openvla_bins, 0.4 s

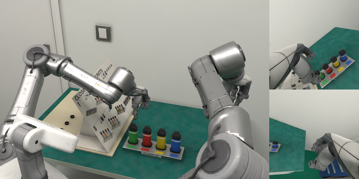R 307 50 1003, 0 87 50, 68 -37 64, 39, tips 14 23 134, 25 78 135, 6 78 135, -11 43 72. L 26 91 1311, 6 87 50, -42 47 -77, 68, tips 12 -9 134, 26 -94 135, 7 -93 135, -11 -44 71. Base. Camera 959, 0 -86 -50

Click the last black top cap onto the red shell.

128 128 128 128 128 128 96 128 128 128 128 128 128 128 128 128 128 128 128 127 125 124 128 128 128 170 128 128 128 128 128 128 128 128 128 128 128 128 128 128 128
